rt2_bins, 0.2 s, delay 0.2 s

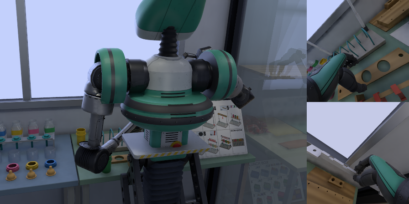R 578 -378 339, 16 -1 -99, 99 -3 16, 3, tips 16 38 124, 24 55 125, 7 56 125, -10 43 56, -22 41 51. L 333 5 58, 0 -1 -100, -100 0 0, 74, tips 15 -2 124, 21 -91 125, 4 -91 125, -13 -92 121, -27 -93 108. Base. Camera -944 391 724, 89 -33 -31, -32 -94 6

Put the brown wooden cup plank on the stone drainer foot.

0 128 128 128 128 128 128 255 128 128 128 128 128 128 128 128 128 128 128 128 128 128 128 128 128 126 128 128 128 58 128 128 128 128 128 128 128 128 128 128 128 128 128 128 128 128 128 128
